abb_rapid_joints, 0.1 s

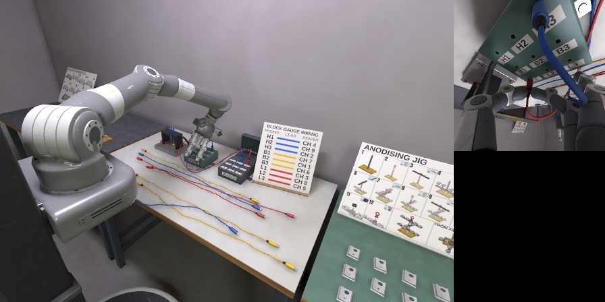R joints -34 83 -56 57 40 118 71, 652 237 83, -39 39 -83, -64 -77 -6, 5, tips 0 -16 159, 30 95 176, 0 12 161, -30 95 177. Torso joints 849. Camera -100 -551 667, 70 52 -49, 61 -79 4
MoveAbsJ [-34.1,83.5,-55.7,56.7,40.1,118.0,71.2], vmax, fine, tool0;
g_MoveTo 4.6;
Set_thumb [0.0,-15.7,159.3];
Set_index [30.3,94.6,176.3];
Set_middle [0.0,12.3,160.8];
Set_ring [-30.3,94.6,176.6];
Set_torso [849.4];

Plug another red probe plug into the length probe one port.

MoveAbsJ [-34.1,83.6,-55.7,56.6,40.1,117.9,71.4], vmax, fine, tool0;
g_MoveTo 0.0;
Set_thumb [0.0,-2.6,150.3];
Set_index [30.3,94.7,176.2];
Set_middle [0.0,-7.7,147.8];
Set_ring [-30.3,94.5,176.7];
